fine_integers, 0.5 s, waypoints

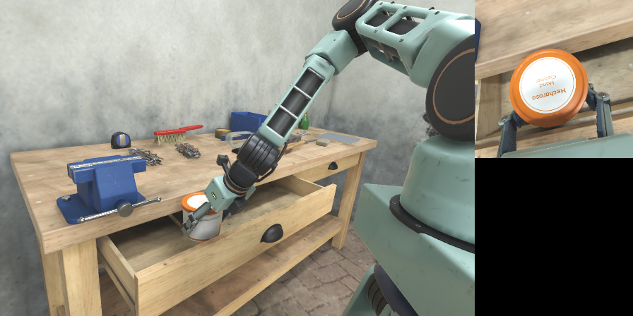R 362 -342 822, 39 -39 -83, -71 -71 0, 101. Camera 299 264 1195, -1 -96 -29, -100 -1 9
36170,-34246,82241,26027,-10776,7833,10145

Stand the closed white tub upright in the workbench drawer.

36350,-34363,77160,26050,-10759,7886,9179
